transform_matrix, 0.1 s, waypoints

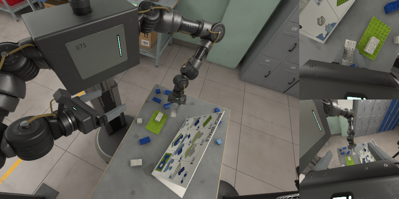R 338 -80 1329, -19 93 -31, 94 26 22, 110. L 325 302 867, 29 -33 -90, -74 -67 0, 30. Base. Camera 620 -146 1715, -45 36 -82, 60 80 3
right matrix: -0.288 0.939 -0.186 0.338 0.253 0.262 0.931 -0.080 0.924 0.221 -0.313 1.329; gripper: 0.110
left matrix: 0.600 -0.744 0.293 0.325 -0.669 -0.668 -0.326 0.302 0.438 -0.001 -0.899 0.867; gripper: 0.030
base: 0.000 0.000 0.000

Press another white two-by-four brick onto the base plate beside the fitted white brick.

right matrix: -0.289 0.939 -0.186 0.338 0.252 0.262 0.932 -0.080 0.924 0.222 -0.313 1.328
left matrix: 0.434 -0.875 0.214 0.326 -0.785 -0.484 -0.385 0.201 0.441 -0.001 -0.898 0.867; gripper: 0.001
base: 0.000 0.000 -0.001
